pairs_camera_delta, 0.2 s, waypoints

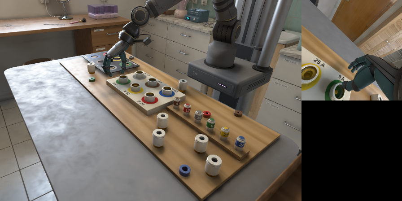R -131 -107 794, -4 86 51, -87 22 -43, 36, tips 12 15 105, 20 64 105, 6 63 105. Base. Camera 408, 4 -86 -52

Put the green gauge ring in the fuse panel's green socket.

position x=-71 y=-25 z=+31 rotation rx=-0.3 ry=+5.9 rz=+3.9 grip=+1 thumb thumb_x=+0 thumb_y=+0 thumb_z=+0 index index_x=+0 index_y=+0 index_z=+0 middle middle_x=+0 middle_y=+0 middle_z=+0 | base forward=+0 left=+0 turn_left=+0.0
